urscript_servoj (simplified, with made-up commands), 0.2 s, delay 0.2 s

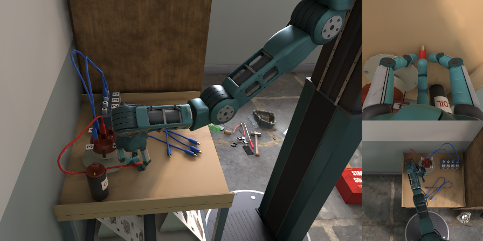R joints -6 45 55 -40 -113 -78, 585 -14 20, 0 0 -100, 31 95 0, 24, tips 0 -23 152, 21 12 152, 12 -7 130. Torso joints 675. Base. Camera 659 632 705, -26 -74 -62, -96 29 5
servoj([-0.1010, 0.7821, 0.9571, -0.6897, -1.9646, -1.3552])
rq_move(214)
set_thumb([0.000, -0.023, 0.152])
set_index([0.021, 0.012, 0.152])
set_middle([0.012, -0.007, 0.130])
set_torso([0.675])
set_base([0.000, 0.000, 0.0000])

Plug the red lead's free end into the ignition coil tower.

servoj([-0.1081, 0.8961, 0.7028, -0.6898, -1.9303, -1.3161])
set_middle([0.011, -0.007, 0.130])
set_base([0.000, 0.000, 0.0005])
